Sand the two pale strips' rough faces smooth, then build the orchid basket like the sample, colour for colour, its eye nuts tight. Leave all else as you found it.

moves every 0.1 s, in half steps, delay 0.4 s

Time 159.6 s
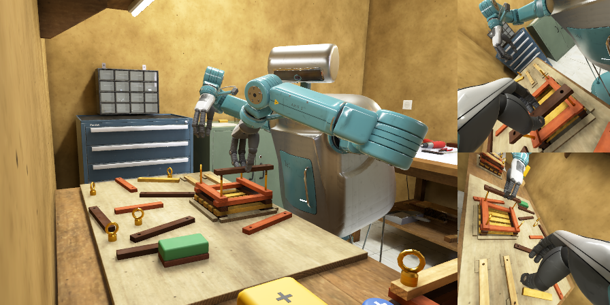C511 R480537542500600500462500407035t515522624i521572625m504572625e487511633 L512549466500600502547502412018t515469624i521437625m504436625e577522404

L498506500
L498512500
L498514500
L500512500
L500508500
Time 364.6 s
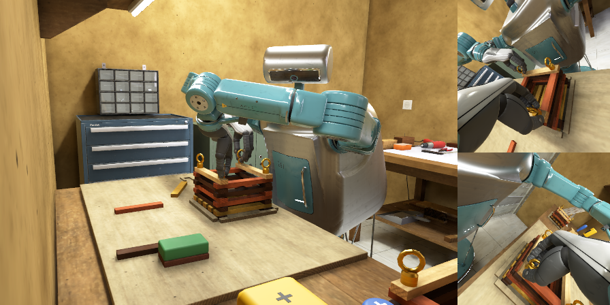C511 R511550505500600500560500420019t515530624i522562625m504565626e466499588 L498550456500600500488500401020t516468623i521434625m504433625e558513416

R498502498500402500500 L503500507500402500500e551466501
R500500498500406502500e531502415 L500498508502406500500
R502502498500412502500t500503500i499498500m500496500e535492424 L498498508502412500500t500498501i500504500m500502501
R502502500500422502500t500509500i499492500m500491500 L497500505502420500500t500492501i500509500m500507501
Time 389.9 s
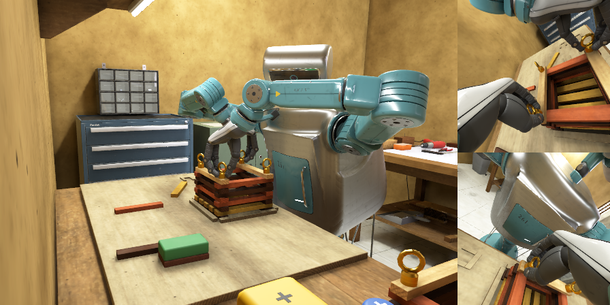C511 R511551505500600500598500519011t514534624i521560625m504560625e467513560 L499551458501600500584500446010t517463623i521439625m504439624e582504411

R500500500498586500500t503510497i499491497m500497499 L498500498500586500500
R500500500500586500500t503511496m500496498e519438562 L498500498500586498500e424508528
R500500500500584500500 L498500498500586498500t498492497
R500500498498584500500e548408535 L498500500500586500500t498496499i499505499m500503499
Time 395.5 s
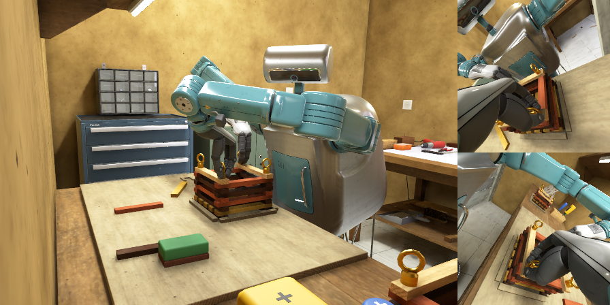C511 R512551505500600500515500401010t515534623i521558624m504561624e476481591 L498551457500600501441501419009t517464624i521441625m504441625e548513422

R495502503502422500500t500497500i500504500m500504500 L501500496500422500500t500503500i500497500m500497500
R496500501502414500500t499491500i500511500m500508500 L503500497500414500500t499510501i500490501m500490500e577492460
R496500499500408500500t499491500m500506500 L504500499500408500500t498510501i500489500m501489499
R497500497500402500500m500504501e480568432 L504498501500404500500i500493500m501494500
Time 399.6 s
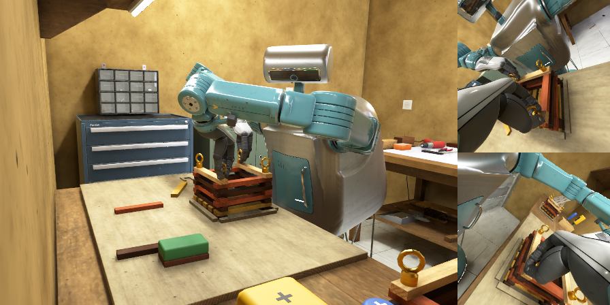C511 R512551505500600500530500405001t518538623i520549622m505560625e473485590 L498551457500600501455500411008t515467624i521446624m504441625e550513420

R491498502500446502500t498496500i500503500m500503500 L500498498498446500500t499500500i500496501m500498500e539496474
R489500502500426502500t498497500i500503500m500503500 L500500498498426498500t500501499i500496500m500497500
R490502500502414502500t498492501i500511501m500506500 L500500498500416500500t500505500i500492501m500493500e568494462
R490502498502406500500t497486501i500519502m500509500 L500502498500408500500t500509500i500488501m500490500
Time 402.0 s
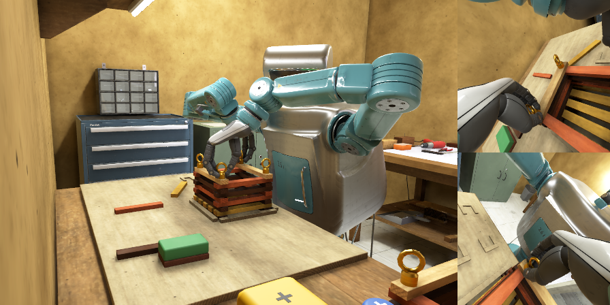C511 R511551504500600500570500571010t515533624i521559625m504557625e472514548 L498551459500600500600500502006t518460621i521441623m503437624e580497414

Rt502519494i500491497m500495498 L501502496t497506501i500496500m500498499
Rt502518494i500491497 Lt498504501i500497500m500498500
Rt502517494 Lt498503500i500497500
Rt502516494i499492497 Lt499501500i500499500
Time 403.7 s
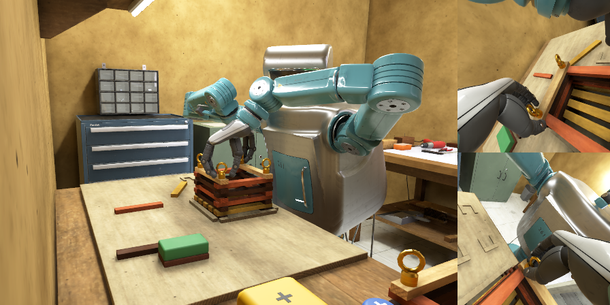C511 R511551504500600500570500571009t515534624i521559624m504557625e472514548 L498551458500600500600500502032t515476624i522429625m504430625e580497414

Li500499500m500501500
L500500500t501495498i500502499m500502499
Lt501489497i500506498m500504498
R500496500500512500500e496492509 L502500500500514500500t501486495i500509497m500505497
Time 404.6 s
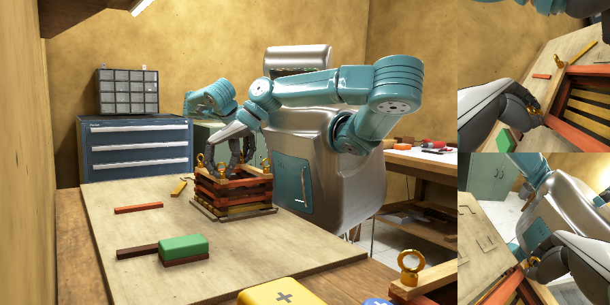C511 R511551504500600500574500567008t515535624i521559625m504557625e472514549 L498551458500600500600500495010t516465624i522439625m504441625e581497414

R502496500500566500500t503514496i499492498 L500498498500572500500t498481492i499515494m500507496
R500498500500566500500t503517494i499490496m500492496e483488560 L500498498500572500500t497482493m501507497e466522499
R500498502498566500500i499490496 L500496498500574500500t497483493m501506497
R500498502498566500500e493476562 L500496498500574502500
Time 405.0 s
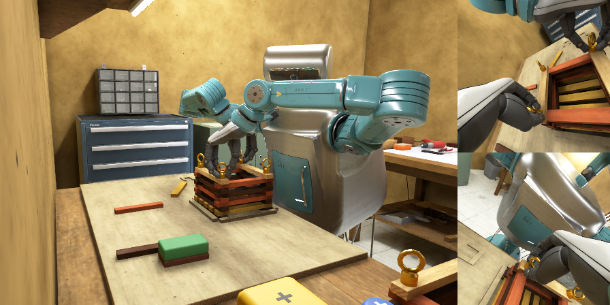C511 R511551504499600500596501530009t514534624i521559625m504558625e468513558 L498551458500600500587500451008t518463623i522439625m504442625e582504411

R502496500500566500500t504516494i499491497 L500498498500574502500
R502496500500568500500 L500496500498574500500
R502498500498568500500e506462555 L500498500498574500500t496482493m501507497e436506523
R500498500498566500500 L500498500498572500500
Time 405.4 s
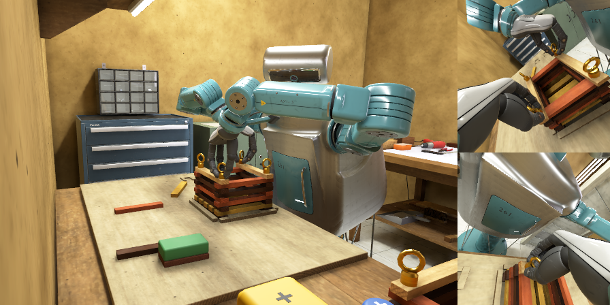C511 R511552505499600500598501481008t514535624i521559624m504558625e464510570 L498551457500600501550501414007t519463623i522440625m504442625e575509410

R502496500500566500500t505517494e524440542 L502498500498564500500
R502496500500566500500 L503498503498556500500t494483492m501505497
R502496498500568500500 L504498501500536500500
R500498498500568500500m501491496 L504498501498516500500t493484493i498514495m501503498
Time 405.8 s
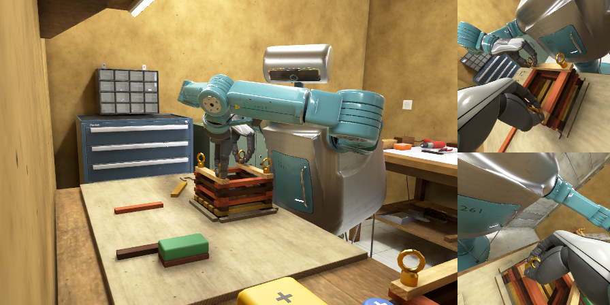C511 R511551505499600500578500437008t513535624i521559624m504558625e464504582 L498551457500600501499501400006t519463623i522439625m504444624e563512414

R501498496500560500500e542438505
R503498497498550500500t508517494m501492496e525468497 Lt492483493
R502496498498534500500t507512496i499492497m500497498e509490496
R500496498500516500500t507514496i499491497m500497499 Li499516494
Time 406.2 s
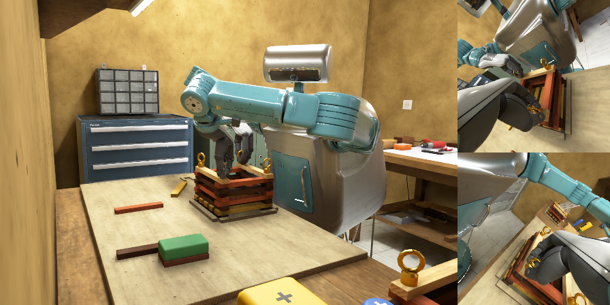C511 R512551505500600501540501408009t512535624i521558624m504558625e470490590 L498551458500600501467501406006t519463623i522439625m504445624e553513418

Rt507516495i499490496
Rt507518494i499488495
R500498500t507516495i499490496 L502498500500500500500t495485494i500514495
R500496500t503507498i499495498m500499499 L502496500t496493497i500506498m500501499
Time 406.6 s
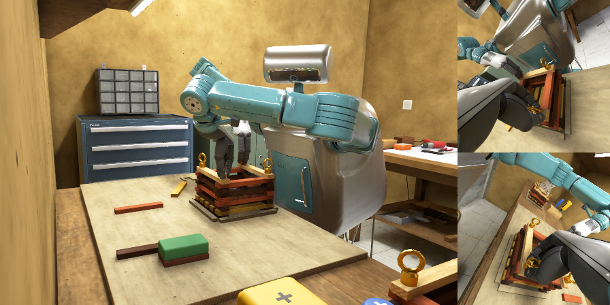C511 R512551504500600500511500401008t513534624i522560625m504555623e476482590 L498551458500600500466500406007t519463623i521439625m504444624e553513418

Rt500499500i499500500m500501500 L502494500t500501500i499500500m500499500
R500496502500482500500t500498500i500501500m500501500 Li499499500m500499500
R499496506500454500500t500498500i500502500m500502500 Lt500501500i500498500m500499500
R496500507500430500500t500499500i500502500m500503500 L502498500500482500500t500501500i500498500m500498500e518492492
R497502505502416500500t500496500i500503500m500504500 L503500497500458500500t500503500i500497500m500497500
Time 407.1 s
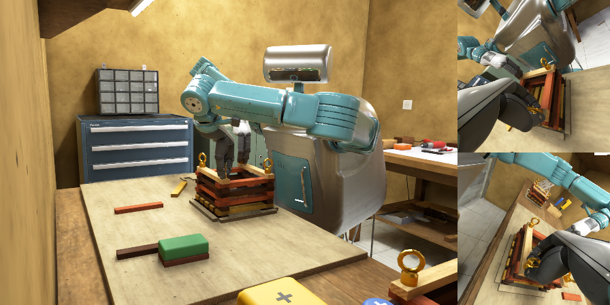C511 R512551504500600500510500401009t513534624i522561625m504555624e476482590 L498551458500600501466501406008t519464623i521439625m504444624e553513418

R500502502502408500500t501491500i500508500m500513501 L503500497500432500500t498511500i500491500m501487500
R500502500500400500500t502491500i499509499m500516501e470578440 L503502497500410500500t497510501i501493500m501486500e579490468
R502502498500402500500t502506500i499500500m500503501 L504500501500402500500t497497501i501506500m501498500
R505500497500416500500t502507500i499500500m500501501 L505500505502412500500t498492500i501511500m500499500
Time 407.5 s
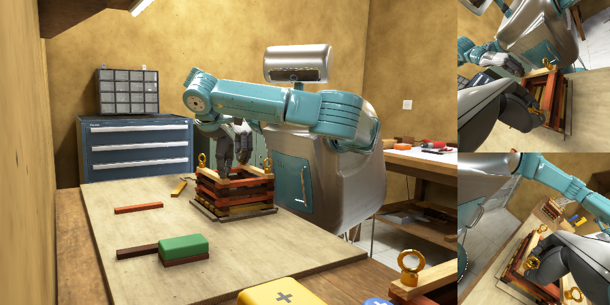C511 R511551505500600500545500411015t512532624i522566626m504558624e469491591 L498551458500600500475500403014t519466624i520436625m503440625e554512418

R505500497500440500500i500501500m500501500 L501500506502436500500t499494500i500512500m500499500
R502500498500470500500t500504500e504506472 L499500504502468500500t499495500i500506500
Rt500503500m500502500 Li500499499
Rt500503500 Lt500501500i500500499
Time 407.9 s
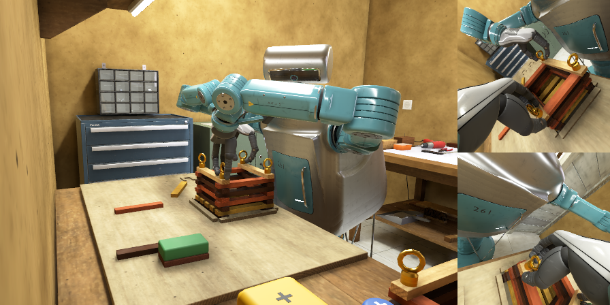C511 R512551505500600500592500460027t514528624i521571625m504569625e463508579 L499551458500600500537500407025t516472625i521434626m504431625e569510412

R500502500500500500500t500500499i500499500 Lt501496498i499506498m500502500
Rt501505498i500496499m500498499 Lt501491497i499510498m500504500
Rt501510497i500493499m500496499 Lt501487496i499512497m500505499
Rt501513496i500492499m500495499 Lm500503499
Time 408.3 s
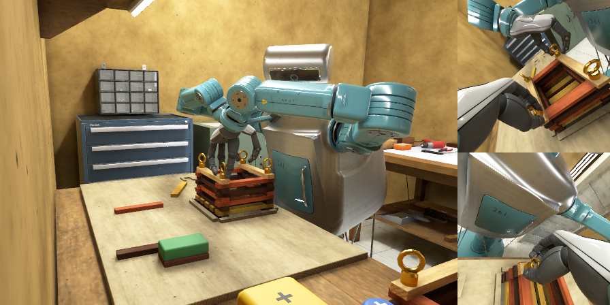C511 R512551505500600500598500479025t515533624i521573625m504571625e463511572 L499551458500600500556501417019t515467625i522439625m504428625e576509410

Rm500497499 Lt501488496m500502499
Ri500496499m500498499 Li499511496
Rt501510497m500498500 Lt500488496
Rt501509497
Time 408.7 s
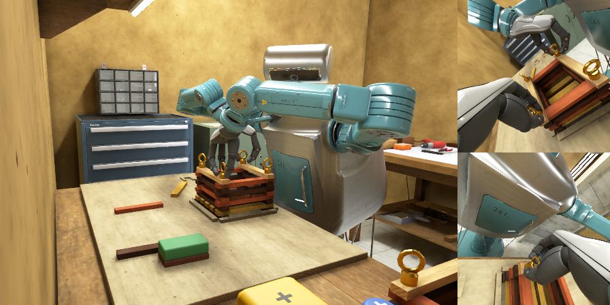C511 R512551505500600500598500479018t515535623i521568624m504569624e463511572 L499551458500600501556501417013t516465624i521442625m504432624e576509410

Rt500504499i500499500m500500501
Rt500499500i500501500m500501500
Rm500502500
Rt500499499i500503500m500503499
R500500498t500499500m500503500
Ri500501501m500501500
Ri500498500m500499500
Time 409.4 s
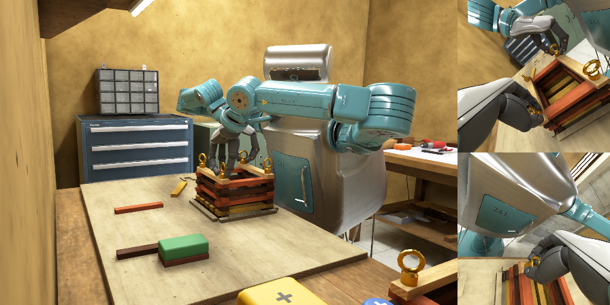C511 R512551505500600500598500479015t516535623i521565624m504566624e463511572 L499551459500600501555501417012t516464623i521442626m504434624e576509410

Rm500498500
Rt500501499m500498500
Lt500490497i499512496
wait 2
Rt500499500i500502500m500502500
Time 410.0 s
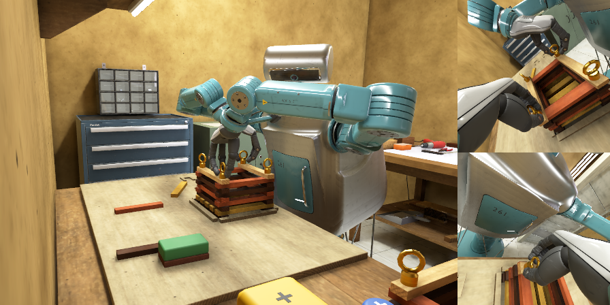C511 R512551505500600500598500479018t516533624i521565624m504567624e463511572 L499551459500600501555501417012t516464623i521442626m504434624e576509410

R500502500t499495501i500502501m500500501
Ri500496501m500494501
R500502500500500502500i500492501m500490501
Rt500500501i500500501m500501500
Rt501507499i500500499m500502499
Rt501514497i500496498m500500499
Rt501515496i500492497m500496499
R500500500500502500500t501514496i499493498m500496499 L497500495498502500500t500487496i499513495m500502500
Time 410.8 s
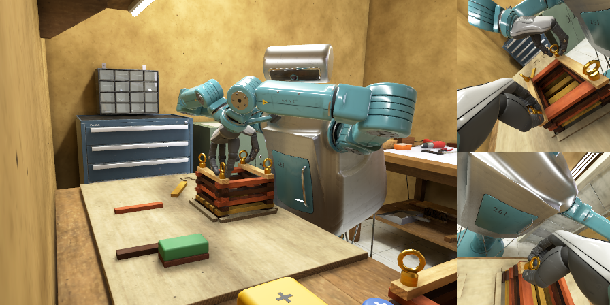C511 R512551505500600500598500479018t515529624i521563625m504562625e463511572 L499551459500600501555501417012t516464624i521442626m504434624e576509410

R500500500500516500500t502520492i499488496m500495498 L497500495498514500500t503476490i499519492m500505499
R498500500500532500500t503525489i499485494m501493497 L495498495500530502500t504472487i498521490m500506498
R498498498498546500500t504528487i499483493m501492497e499478541 L495498495500544502500t503477489i497516493m500509497e468504507
R498498498498556500500 L497500497500554500500i496511494
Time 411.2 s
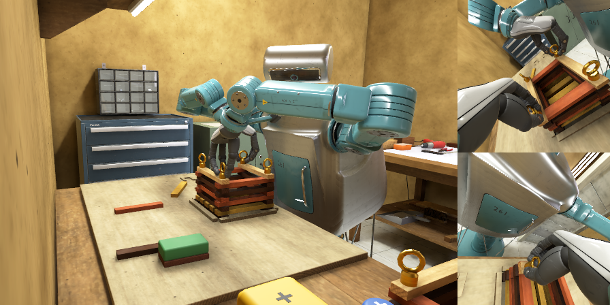C511 R512551505499600500598501479011t516535623i521561624m504562624e463511572 L499551459500600501555501417011t515464624i521443625m504434624e576509410

R498498498498562500500m500491496 L494498499500558500500t502480490i498510495m501508497
R499500496498562498500t502525488i499486494m500490495e511458543 L492498498500558500500t503481492i500509496
R497500495500562498500t499518491i499489495m500490496 L494500501500558500500t505484493i502508497m501506498
R498500500500560500500t499515493 L496500501500556500500t505486495i501508497e448502523
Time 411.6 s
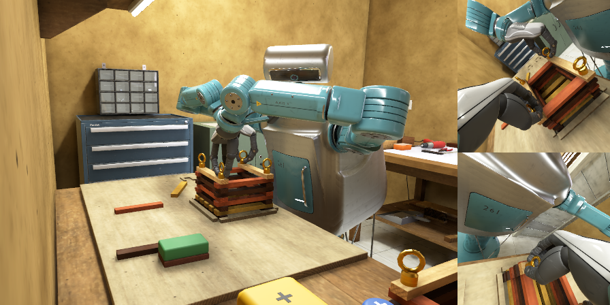C511 R512551505499600501592501460008t515537623i522560624m504561624e463509577 L499551458500600500539500408000t517457622i522453622m504433624e572510411

R498500500498560500500 L496500501500550500500t504489496i499508497m500502500
R496500499498560500500t500514493i500486495 L493500503500540500500t503493498i499505498m500499501
R496502499500554500500t500513494i501487495m501494498e539436509 L493502503500524500500t503496499i500501498
R496502499502542500500t500511495i501487495 L493502503t502508502i500493501m499503502
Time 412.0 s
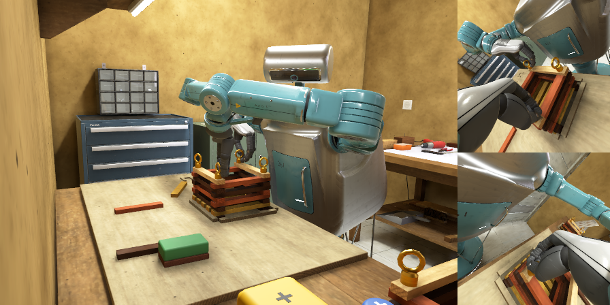C511 R512551505500600501566501425000t519549619i521556623m504558622e465500586 L499551457500600500498500400000t513455621i521452623m505438623e562512414

R496504501502524500500t499509496i500488496m501494499 Lt501508502
R493504503500510500500t499508497i499490496m500494499 Li500496501
Rt499506498i499491497m500495499 Lt498506502
Rt499505498i500492497 Lt498505501
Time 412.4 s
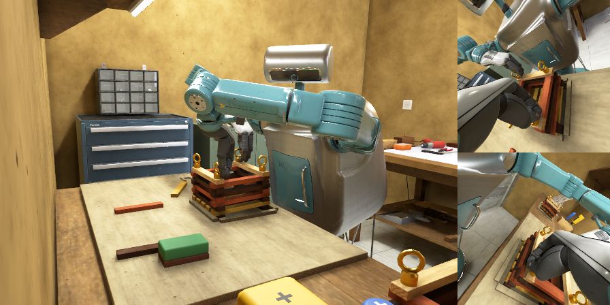C511 R513551504500600500530500405000t518549619i520557624m504558623e472488590 L499551457500600500471500404000t514456622i521449624m505439623e555512418

Rt499504499i500493498 Lt498507501i500497500m501498500
Rt498497501i500498499m499500500 Lt498512500i500491500m501491500
Rt497483503i500508501m499508501 Lt498518499i500486500m501484500
Rt497475503i500515501m500512501 Lt499513499i500487500m500487500
